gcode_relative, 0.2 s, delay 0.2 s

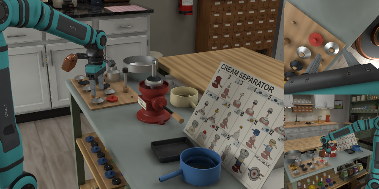R 415 394 78, 0 -1 -100, -53 -85 0, 70. Base. Camera 255 -1055 646, 22 90 -38, 97 -24 0

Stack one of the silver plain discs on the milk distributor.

G91 G1 X-0.6 Y-0.2 Z-12.1
